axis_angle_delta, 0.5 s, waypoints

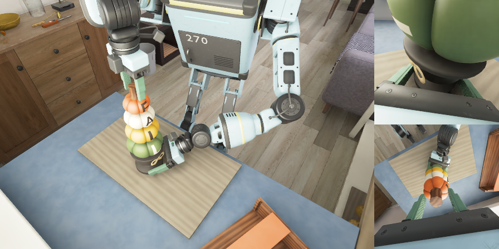R 577 -61 355, 2 0 -100, 44 90 1, 55. L 574 -57 29, 51 -75 -42, -83 -56 -1, 100. Base. Camera 999 264 759, -64 -26 -73, -37 93 -1

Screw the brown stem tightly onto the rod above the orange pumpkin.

right position: 0.0 0.0 0.9; rotation: 0.15 -0.86 -0.49 0.5
left gripper: 11.0
